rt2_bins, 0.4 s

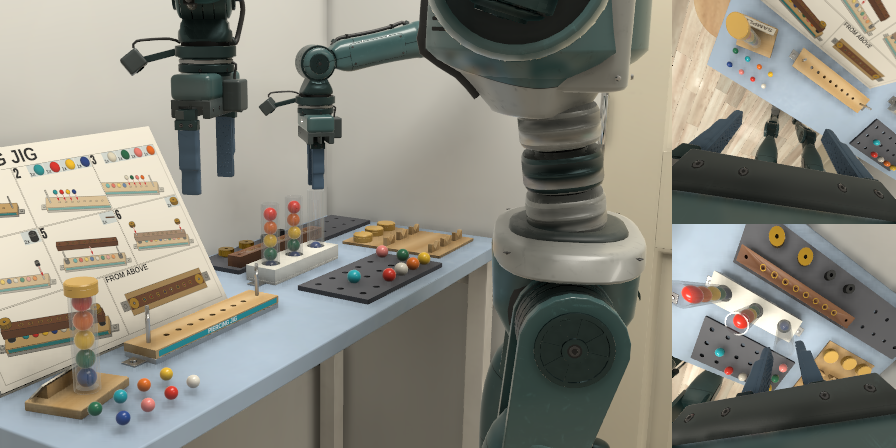R 391 -415 148, 0 0 -100, 39 -92 0, 32. L 399 122 250, 0 0 -100, 0 -100 0, 110. Base. Camera 48 1101 431, 19 -95 -23, -98 -20 0

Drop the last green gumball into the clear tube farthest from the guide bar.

0 102 127 144 128 128 128 173 128 128 128 128 128 128 0 128 128 128
